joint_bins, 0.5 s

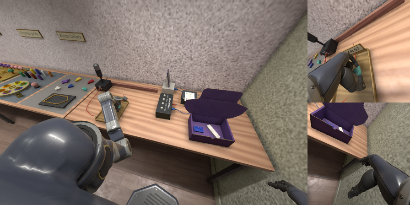R joints 94 13 -52 136 35 -109 -17, 324 -321 131, 0 0 -100, 100 0 0, 96, tips 15 -12 123, 21 106 124, 4 106 125, -13 107 122, -28 104 102. L joints 35 29 19 81 2 -74 -19, 451 562 20, 0 0 -100, -81 -59 0, 18, tips 17 -23 107, 18 -66 108, 6 -44 65, -10 -42 58, -22 -41 53. Torso joints 562. Base. Head 30 44. Camera 103 42 627, 62 36 -70, 50 -87 0

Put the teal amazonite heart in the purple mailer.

128 128 128 128 128 128 128 255 128 128 128 128 128 128 128 128 128 128 128 128 128 128 128 130 154 124 150 121 81 130 35 128 128 128 128 128 128 128 128 128 128 128 128 128 128 128 128 128 128 128 128 128
